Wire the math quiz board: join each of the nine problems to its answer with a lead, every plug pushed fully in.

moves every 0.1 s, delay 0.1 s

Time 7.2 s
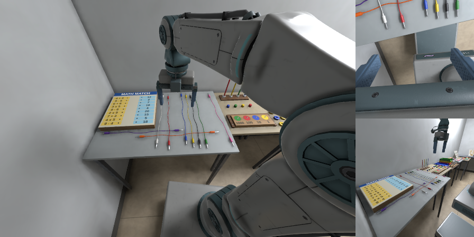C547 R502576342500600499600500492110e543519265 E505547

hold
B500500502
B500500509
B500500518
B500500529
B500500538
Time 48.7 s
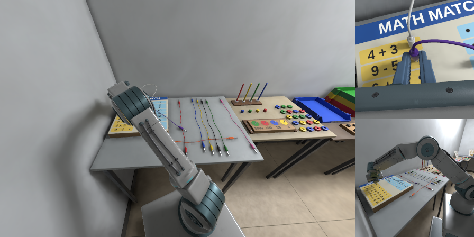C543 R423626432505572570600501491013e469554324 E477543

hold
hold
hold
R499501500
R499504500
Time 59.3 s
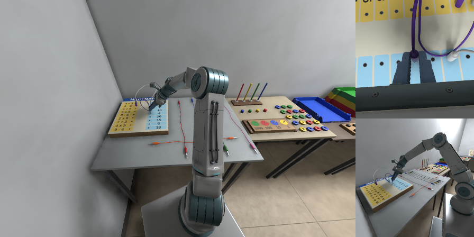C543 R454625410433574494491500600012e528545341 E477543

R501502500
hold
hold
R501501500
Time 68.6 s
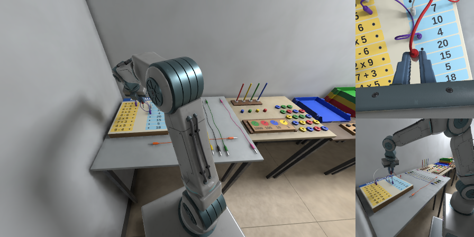C543 R447602400506589546600498491013e500530309 E477543

R454532533515499500500
R462536532509499500500
R476534531505499500500
R487528528
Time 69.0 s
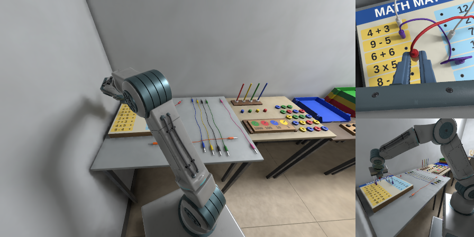C543 R428613414506577564600500491013e483540317 E477543

R496520521501500500500
R499514515
R500508507
hold
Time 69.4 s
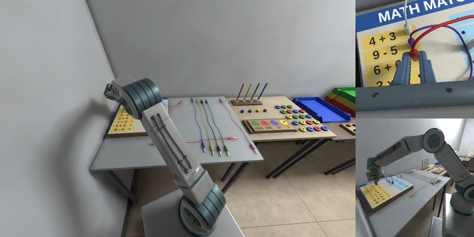C543 R424621423506575566600500491013e477548324 E477543

hold
hold
R500500500
hold
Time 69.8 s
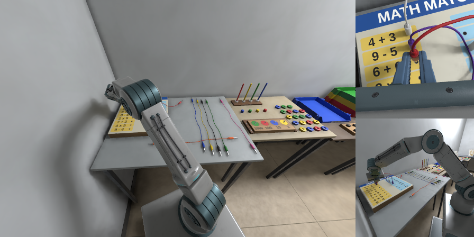C543 R424622423506575566600500491013e477548324 E477543

hold
R500501500
R500504500
R500507500
R500510500
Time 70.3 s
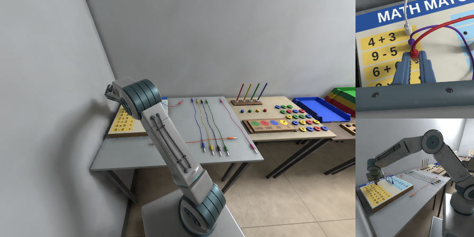C543 R424623423506575566600500491013e476548325 E477543

R500512500e500504504
R500513500
R500514500
R500514500
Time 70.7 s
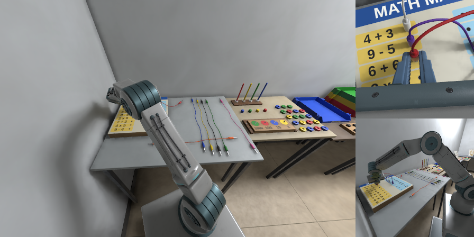C543 R424627424506575566600500491013e476550326 E477543

R500517500
R500517500
R500519500
R499518500
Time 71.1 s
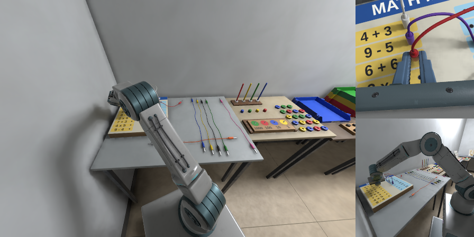C543 R423631424506574567600501491013e474551326 E477543

hold
R499513500
hold
hold
R500507500
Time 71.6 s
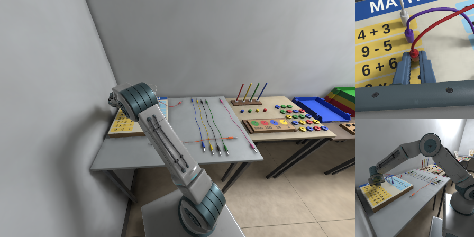C543 R423632424506574568600501491013e473551326 E477543

R500501500
R500500500
R499499500498500500510
hold
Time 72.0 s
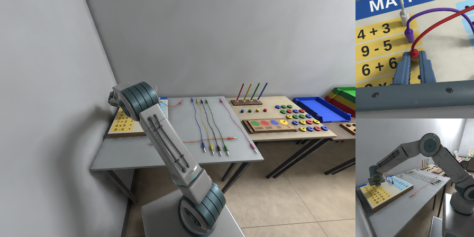C543 R424632424506575566600500491015e474551326 E477543

hold
R501500500
R501500500
hold
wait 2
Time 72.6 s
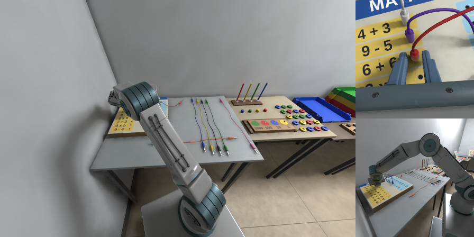C543 R424632424506575566600500491023e475551326 E477543

R500495496
R499489491
R498478481
R497469473499500500500
R498458465494500501500
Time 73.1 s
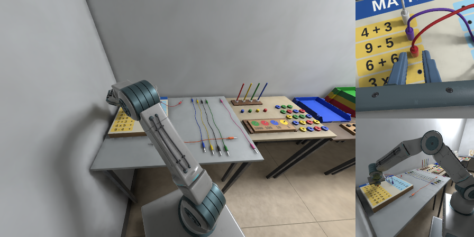C543 R424628420506575566600500491023e476548323 E477543

R502455463487500501500
R519459474479501502500
R535467487473500502500
R546483505470495501500
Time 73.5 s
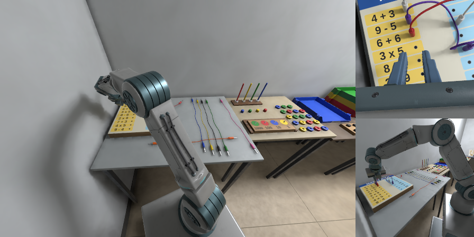C543 R426610406505585552600500491023e486539318 E477543

R546496517471488501513
R540505521476481499500
R534505518482476498500
R527504514485472497500
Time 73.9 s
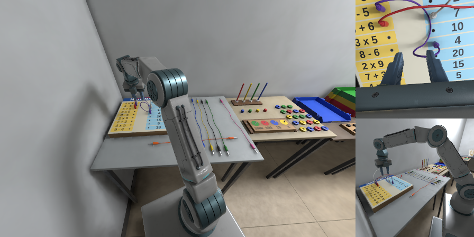C543 R443606410500599517600499507036e496542331 E477543

R525504513487471495500
R524504514489471494500
R523503513490471493500
R524503513490471492500
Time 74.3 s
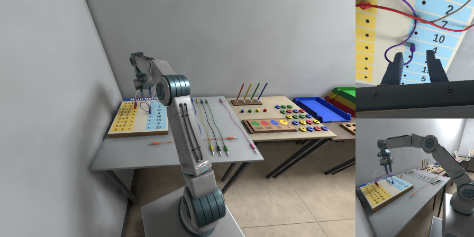C543 R453607416503600499589498546036e499552343 E477543

R523504513491470491500
R523503513492470491500
R523503514493470490500
R523503515494471489500
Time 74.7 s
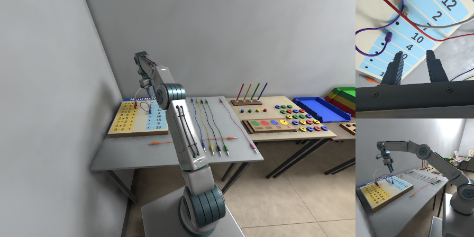C543 R463608422517598490561497579036e495564352 E477543

R521503514496471488500
R521502514497470487500
R522501514498470487500
R522502515499471487500
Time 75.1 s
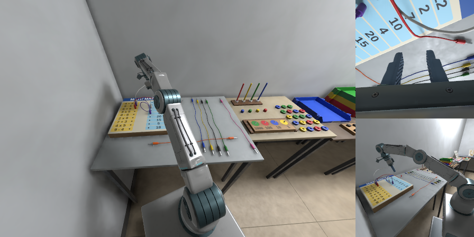C543 R472610428536593495523496597036e492570355 E477543

R522503515500471487500
R520504514501471487500e514473487
R519505514503471487500
R519506514504470489500
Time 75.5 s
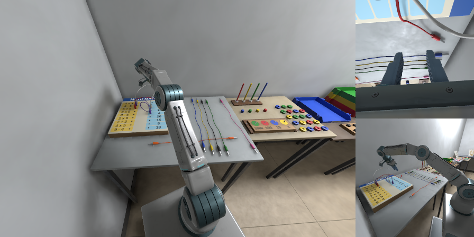C543 R481611434551585513480497598036e495562351 E477543

R518508514504470490500
R519509514504470491500
R520513515505470492500
R525520519505472493500
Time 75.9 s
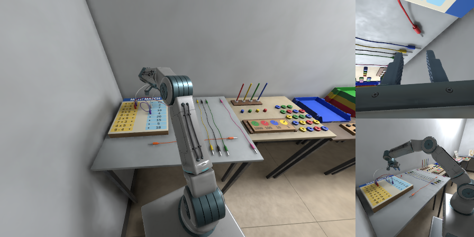C543 R489615441552575541441497581036e503551343 E477543

R529527522504477494500
R529532523502486495500
R526531521502494497500
R518524516
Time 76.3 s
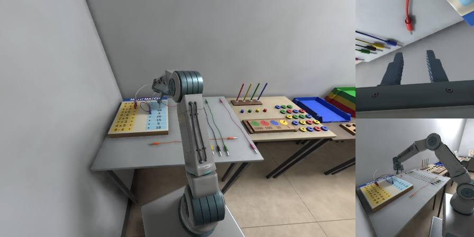C543 R500625449542568560418500557036e510547342 E477543

R511515510
R505506504
hold
hold
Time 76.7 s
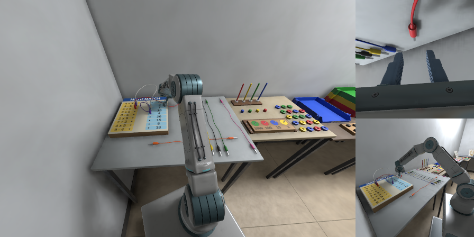C543 R505632454542567562417500556036e510551346 E477543

hold
R500500500500500500490
hold
hold
hold
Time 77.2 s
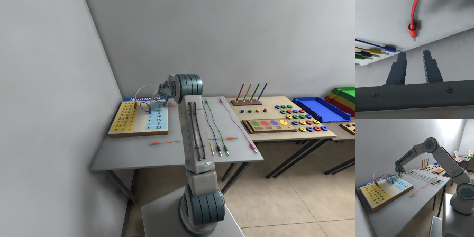C543 R506632454542567562417500556026e510551346 E477543

R502501501
R503503503
R503509504
R502517503
R501521501e500510509
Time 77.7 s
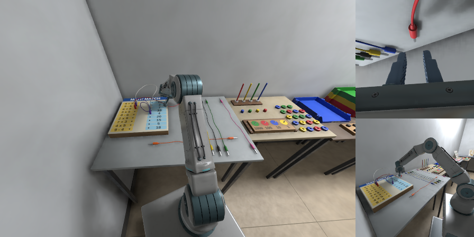C543 R506634455542567562417500556026e511553348 E477543

R501520500
R501517500
R499512500
R499507500
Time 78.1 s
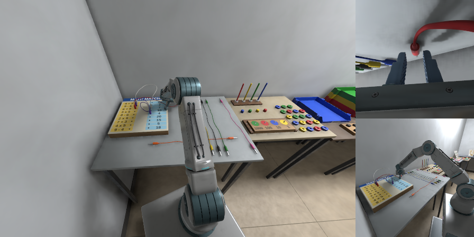C543 R507642455542567562417500556026e510556350 E477543

hold
hold
R500499500500500500474
hold
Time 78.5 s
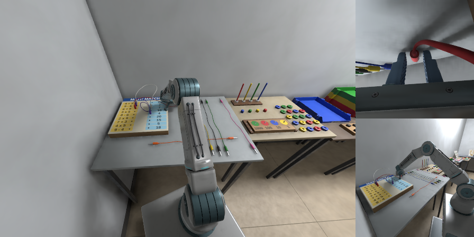C543 R507644455542567562417500556026e510557351 E477543

hold
R500500500
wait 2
R499494499
R498486497
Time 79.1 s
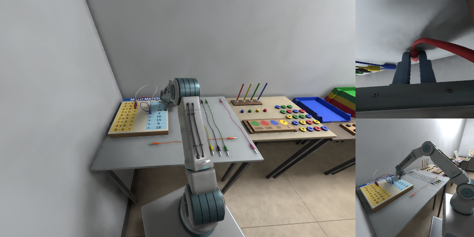C543 R507644455542567562417500556013e510557351 E477543

R495472495499501502500
R493463493498503505500
R486461493493507512500
R480467492489511519500
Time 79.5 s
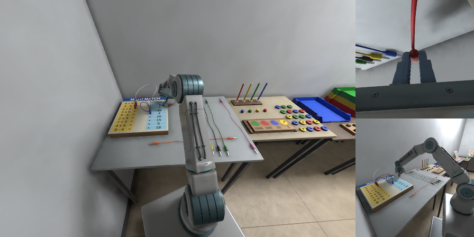C543 R504632453541570559419497559013e511552347 E477543

R476476493486513523500
R477484494486513525500
R477492495487512527500
R479495495488512528500
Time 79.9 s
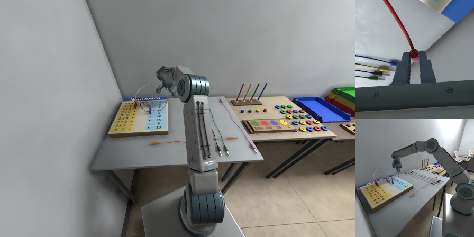C543 R495622450522590537434486574013e517553349 E477543

R478497495489512528500
R478499495489511527500
R478500495488512527500
R478500495487512527500
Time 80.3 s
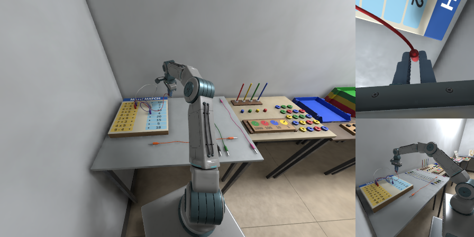C543 R485621448490597520455477586013e523559354 E477543

R477501495485513526500
R478502496484513524500
R478503497484513524500
R477503498485511524500
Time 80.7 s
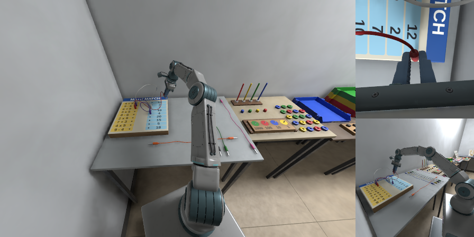C543 R476621446458591505479485597013e528567359 E477543

R468503497487508521500
R458503496489504516500
R456502495494502509500
R463502496
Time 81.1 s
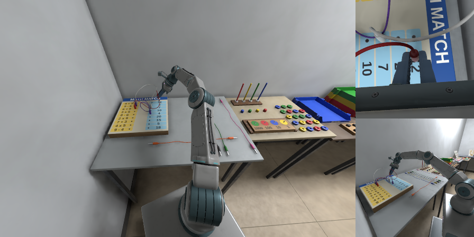C543 R462622444435576494491500600013e529576364 E477543

R473500498500500501500
R481500499
R491501500
R498499500
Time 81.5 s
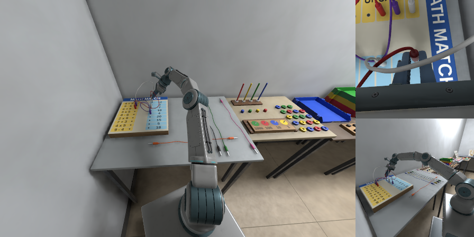C543 R451623443434575494491501600013e523578365 E477543

hold
hold
hold
R501502500
R501504500499500501500
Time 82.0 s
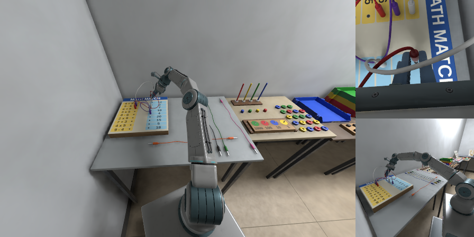C543 R451622444434575494491500600013e522579365 E477543

R501507500
R501510500
R499512500
R500513500
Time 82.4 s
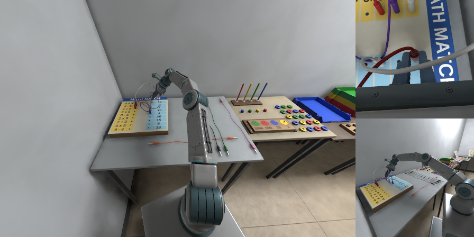C543 R452625444433574493491501600013e523580366 E477543

R500513500e505506502
R500514500
R500515500
R500518500
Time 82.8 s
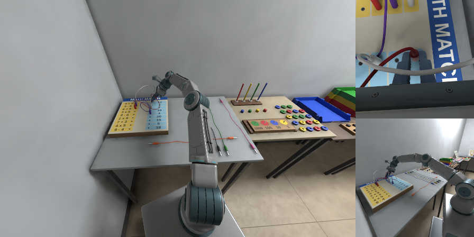C543 R451629444433574494491501600013e525582367 E477543

R500517500
R500514500
hold
hold
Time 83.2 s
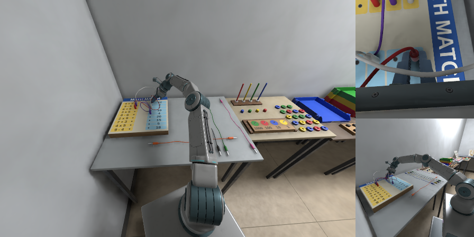C543 R451631444432573494492500600013e525582367 E477543

R500506500
R500501500
R500499500
R501499500499500499510
